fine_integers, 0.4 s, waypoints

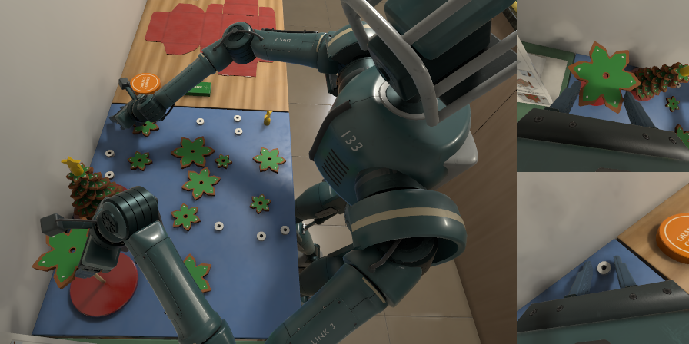R 711 -305 22, 70 -40 -59, -49 -87 1, 39. L 583 211 220, 57 -1 -82, -2 -100 0, 78. Base. Camera 308 422 829, -5 -55 -84, -100 -1 6
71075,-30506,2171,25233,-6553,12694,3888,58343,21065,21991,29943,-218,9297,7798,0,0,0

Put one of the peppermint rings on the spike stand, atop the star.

71079,-30500,1671,25187,-6659,12661,1588,58767,21792,21134,29970,-229,9388,6852,-25,-9,0
